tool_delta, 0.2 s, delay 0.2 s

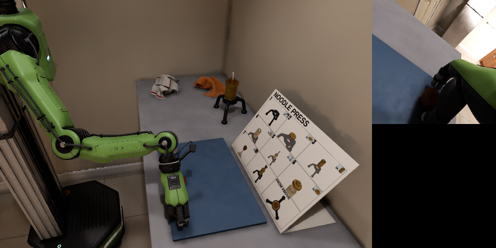R -17 660 462, 0 100 0, 24 0 -97, 58, tips 15 11 124, 23 84 126, 6 84 125, -10 41 66. Base. Camera 701, 0 58 81, 100 0 0

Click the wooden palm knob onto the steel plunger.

R500500500500500500485t500508500i500492500m500491500r500500500 B500500500
